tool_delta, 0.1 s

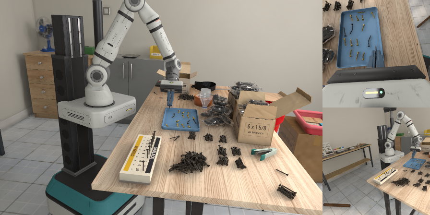R 57 367 1119, -7 73 -68, -99 1 12, 2. Base. Camera 412, 1 33 94, 100 -4 0

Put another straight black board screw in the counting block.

R530502484499489508498 B500500500
